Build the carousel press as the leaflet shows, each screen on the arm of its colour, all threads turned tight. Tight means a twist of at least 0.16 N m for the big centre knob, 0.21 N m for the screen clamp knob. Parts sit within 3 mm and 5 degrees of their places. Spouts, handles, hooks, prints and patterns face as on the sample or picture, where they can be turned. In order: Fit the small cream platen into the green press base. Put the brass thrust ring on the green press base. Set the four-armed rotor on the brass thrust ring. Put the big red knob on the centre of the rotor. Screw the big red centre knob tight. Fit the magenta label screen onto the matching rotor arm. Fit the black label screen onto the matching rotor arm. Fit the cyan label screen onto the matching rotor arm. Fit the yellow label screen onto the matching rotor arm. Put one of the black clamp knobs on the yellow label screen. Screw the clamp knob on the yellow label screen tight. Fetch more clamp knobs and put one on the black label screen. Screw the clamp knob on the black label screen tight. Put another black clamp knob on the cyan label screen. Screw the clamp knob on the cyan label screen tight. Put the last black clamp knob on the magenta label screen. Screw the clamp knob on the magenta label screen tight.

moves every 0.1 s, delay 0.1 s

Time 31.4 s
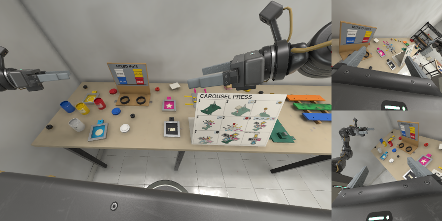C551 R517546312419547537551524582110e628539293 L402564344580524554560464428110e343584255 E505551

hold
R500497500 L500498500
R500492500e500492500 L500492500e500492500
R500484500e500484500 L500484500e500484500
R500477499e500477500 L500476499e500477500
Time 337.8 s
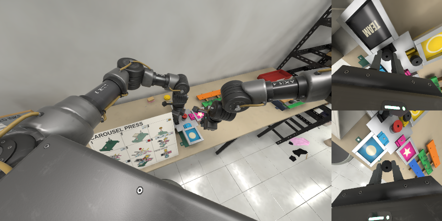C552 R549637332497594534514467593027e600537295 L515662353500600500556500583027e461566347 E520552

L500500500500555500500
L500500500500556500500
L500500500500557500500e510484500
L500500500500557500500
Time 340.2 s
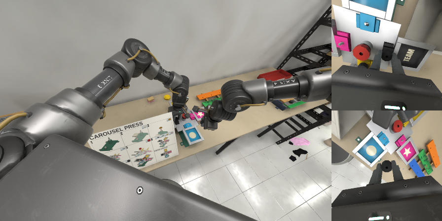C552 R549636332497594534514467593027e600536295 L515662353500600500406500466027e468552346 E520552

L501500500500459500500
L501500500500450500500
L500500500500446500500
L499500500500445500500
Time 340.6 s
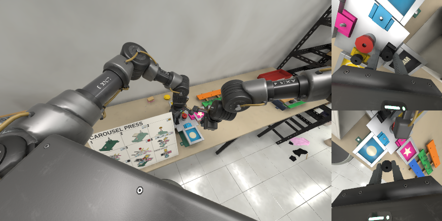C552 R549636331497594534514467593027e600536295 L515662353500600500441500419038e465557347 E520552

L499500499500445500500
L500500499501445500500
L500500500501445500500
L500500500500445500500
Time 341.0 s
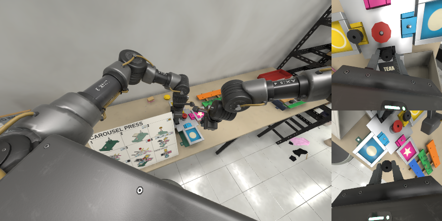C552 R549636331497594534514467593027e600536295 L515662353500600500505500400038e463562347 E520552

L500500500500445500500
L499500499500444500500
L499500499500444500500
L500500500500445500500e500502500
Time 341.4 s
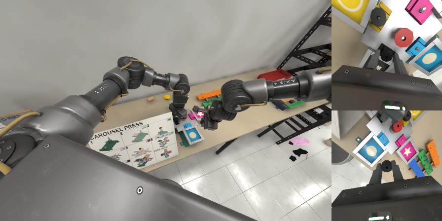C552 R549636331497594534514467593027e600536295 L515662353500600500580500440038e459569347 E520552

L501500500500445500500
L500499499500447500500e500498500
L500500499500455500500e500498500
L500500500500465500462
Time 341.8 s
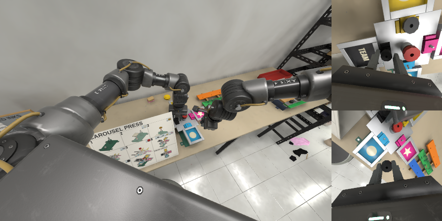C552 R549636331497594534514467593027e600536295 L515662353500600500599500511038e459569347 E520552

L500501500500480500500
hold
hold
L500500500500502500500
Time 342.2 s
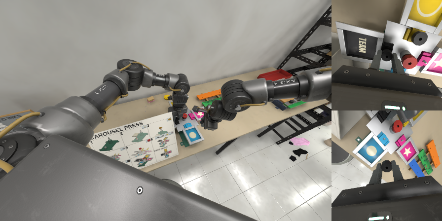C552 R549636331497594534514467593027e600536295 L515662353500600500594500535028e460569347 E520552

L500500500500513500500
L500500500500526500500
L500500500500541500500
L500500500500551500500
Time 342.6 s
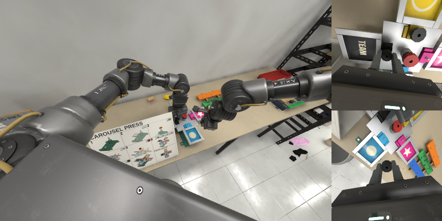C552 R549636332497594534514467593027e600536295 L515662353500600500599500511028e460567347 E520552

L500500500500557500500
L500500500500558500500
L501500500500559500500e509484500
L501500500500558500500
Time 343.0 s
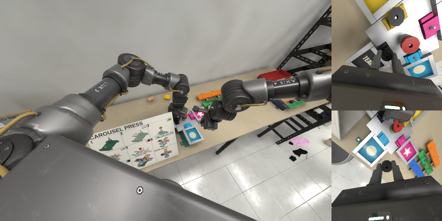C552 R549636332497594534514467593027e600536295 L515662353500600500577500437028e462562347 E520552

L501500500500552500500
L501500500500547500500
L501500500500539500500
L501500500500533500500
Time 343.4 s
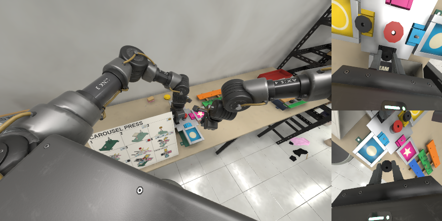C552 R549636332497594534514467593027e600536295 L515661353500600500525500403028e464557347 E520552

L501500500500527500500
L501500499500525499500
L501500498500522499500
L502500497500519500500
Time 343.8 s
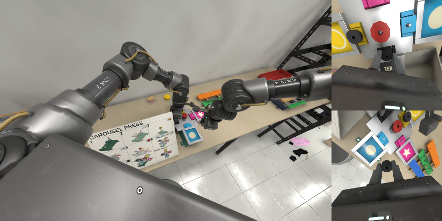C552 R549636331497594534514467593027e600536295 L514661354500600500481500402028e466554346 E520552

L502500497500512500500
hold
hold
hold
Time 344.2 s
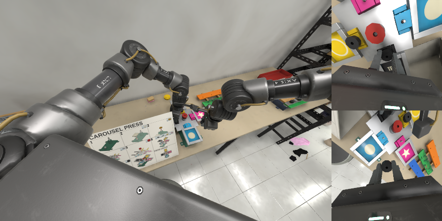C552 R549636331497594534514467593027e600536295 L514661354499600500469500405028e467553346 E520552

L502500496500500500500
L502500496500498500500
L502500497500496500500
L502500498500496500500
L501500498500497500510
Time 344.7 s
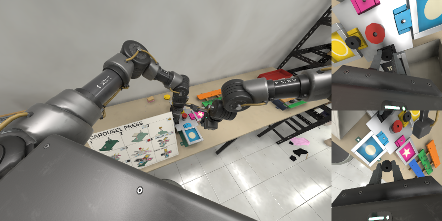C552 R549636331497594534514467593027e600536295 L514661353499600500472500404028e467554346 E520552

L501500499
hold
hold
hold
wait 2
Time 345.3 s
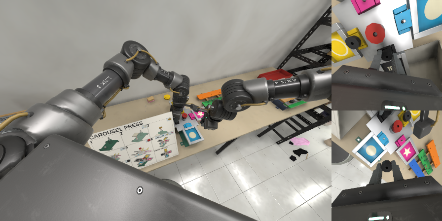C552 R549636331497594534514467593027e600536295 L514661353499600500474500403029e467554346 E520552

hold
hold
L500496500
L499492501
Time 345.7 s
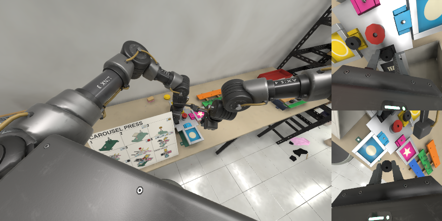C552 R549636331497594534514467593027e600536295 L515661353499600500474500403038e467554346 E520552

L498485504501498499500
R499501500 L496479509503495498500e489483503
R496505503498499500500 L492475519506490495500e480479505
R492511506495498499500 L488474529509485492500
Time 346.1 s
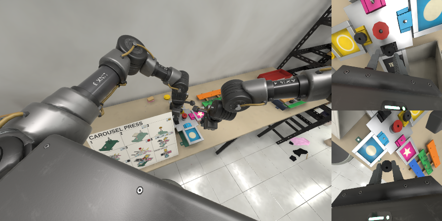C552 R548637332497594534514467593027e600536295 L513655356501600503479504402038e464550347 E520552

R484520512490497498500 L482474539512479489500
R478527518486496498500 L479473546513476488500
R474532520484496498500 L473473545512474488500
R475533520484496498500 L468472540510473488500
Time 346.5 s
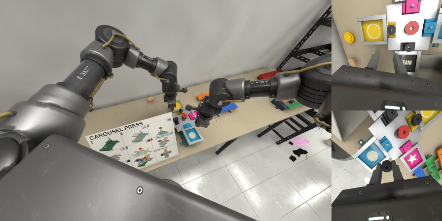C552 R541648338498599515508485598027e587545302 L505643374513596524515522404038e445543350 E520552

R479527516487496498500 L461471531506473490500
R485518512492497499500 L455472523503474492500
R492510507496498499500 L450471519501473492500
R496505503498499499500 L448472517500472493500e455485491
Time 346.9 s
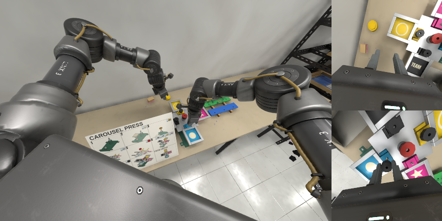C552 R534657343500600501504499600027e571553305 L487632385514593535553523418038e425538349 E520552

R499501502 L448472517500473493500e458486489
L447471517501472493500e458488487
L446471515502472493500e458489485
L446472512502473493500e459490483
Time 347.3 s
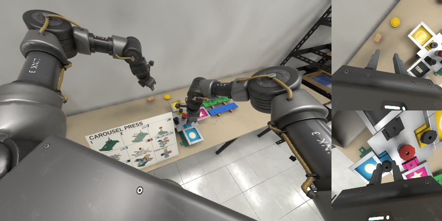C552 R534656344500600500503500600027e569554305 L468621391509591540579517441038e411534345 E520552

L447472506501473493500e460490481
L447472498501472492500e461491479
L447471487501472492500
L449473480501473492500
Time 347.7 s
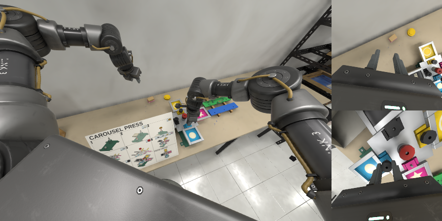C552 R534656344500600500503500600027e569554305 L443608391502590544598507481038e390529334 E520552

L455475478500475493500
L462479480500479494500
L475486486500486496500
L486492492500492498500
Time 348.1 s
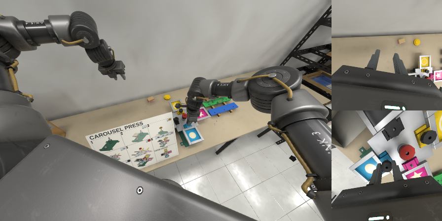C552 R534656344500600501503499600027e570554306 L428599384498589545599497511038e377529326 E520552

L494497497500496500500
hold
hold
hold
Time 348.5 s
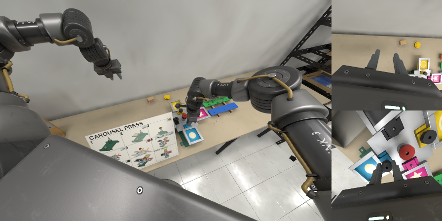C552 R534656344500600500503500600027e569554305 L426599383496589545599497514038e376528324 E520552

hold
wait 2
R500501499500502500500
R500502499499504501500
R500503499499506501500
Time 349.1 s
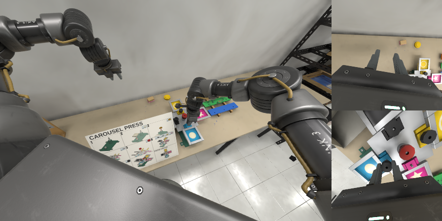C552 R534657344500600500505500600027e570554305 L426599383496589545599497514038e376528325 E520552

R499502500500506500500
R499502500500504500500
R499500499500502500500
R500500499
